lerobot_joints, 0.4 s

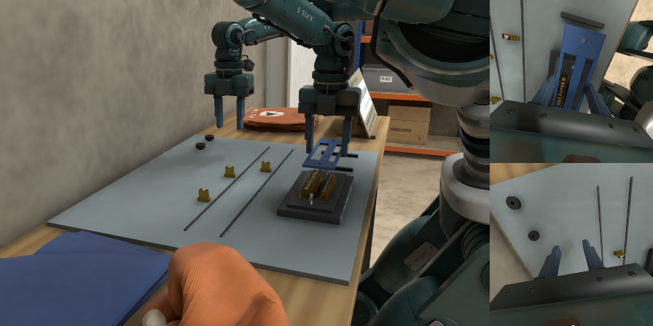R joints 87 31 -98 90 -93 80 -32, 496 -130 91, 0 1 -100, -100 -1 0, 42. L joints 102 7 -113 129 -94 65 -149, 233 1 94, 0 -1 -100, -100 -1 0, 57. Torso joints 393. Base. Camera 101 812 355, 33 -88 -34, -94 -35 -1
{"right_j1.pos": 86.9, "right_j2.pos": 31.4, "right_j3.pos": -98.0, "right_j4.pos": 89.6, "right_j5.pos": -92.6, "right_j6.pos": 80.0, "right_j7.pos": -32.1, "right_grip.pos": 38, "left_j1.pos": 102.4, "left_j2.pos": 6.8, "left_j3.pos": -113.0, "left_j4.pos": 128.9, "left_j5.pos": -93.8, "left_j6.pos": 65.2, "left_j7.pos": -149.2, "left_grip.pos": 52, "t1.pos": 392.7, "forward.pos": 0.0, "left.pos": 0.0, "turn_left.pos": 0.0}

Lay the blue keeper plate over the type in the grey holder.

{"right_j1.pos": 86.9, "right_j2.pos": 31.5, "right_j3.pos": -98.0, "right_j4.pos": 89.8, "right_j5.pos": -92.6, "right_j6.pos": 80.0, "right_j7.pos": -32.0, "right_grip.pos": 38, "left_j1.pos": 102.4, "left_j2.pos": 6.7, "left_j3.pos": -112.9, "left_j4.pos": 128.9, "left_j5.pos": -93.7, "left_j6.pos": 65.3, "left_j7.pos": -149.2, "left_grip.pos": 47, "t1.pos": 392.7, "forward.pos": 1.1, "left.pos": 17.9, "turn_left.pos": -0.1}
